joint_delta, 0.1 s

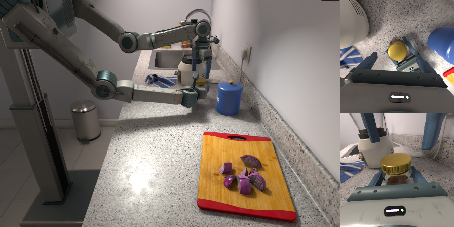R joints 36 -9 45 -101 61 -97, 754 54 52, 37 92 -14, 93 -38 0, 73. L joints 54 -17 51 -10 -106 -143, 749 46 136, 0 0 -100, 43 -90 0, 110. Torso joints 889. Camera 576 -1075 529, 2 87 -49, 100 -2 0

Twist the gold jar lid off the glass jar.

R500500500499500500490 L495501487500518501472
